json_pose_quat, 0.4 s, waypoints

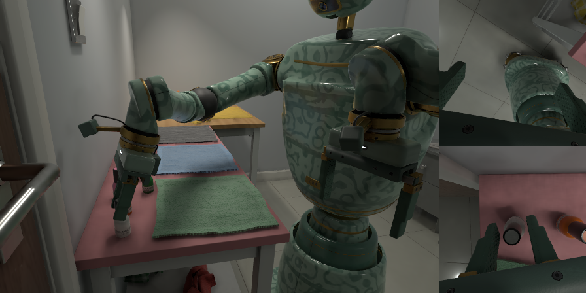R 687 -20 859, 34 -3 -94, -11 -99 -1, 34. L 380 250 908, -1 0 -100, 0 -100 0, 110. Base. Camera 764 450 1132, -50 -80 -32, -85 53 2
{"right": {"position": [0.687, -0.020, 0.859], "rotation": [0.005, 0.984, -0.055, 0.171], "gripper": 0.034}, "left": {"position": [0.380, 0.250, 0.908], "rotation": [0.000, -1.000, 0.000, 0.005], "gripper": 0.110}, "base": [0.000, 0.000, 0.000]}

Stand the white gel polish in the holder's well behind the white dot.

{"right": {"position": [0.686, -0.020, 0.859], "rotation": [0.004, 0.984, -0.056, 0.171], "gripper": 0.031}}
